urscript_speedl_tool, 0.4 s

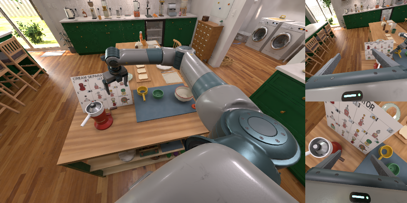R -242 462 535, -23 94 24, 72 0 69, 120. L -558 105 143, -31 47 83, 94 3 34, 128. Base. Head -36 48. Camera 721, 0 75 67, 100 0 0

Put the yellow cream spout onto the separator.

speedl(in_tool([-0.023, 0.221, 0.067, 0.03, 0.06, -0.05]), a=5) # right
rq_move(15) # right
speedl(in_tool([0.000, 0.001, 0.000, 0.00, 0.00, 0.00]), a=5) # left
rq_move(0) # left
set_base([0.000, 0.000, 0.000])
set_head([0.00, 0.00])
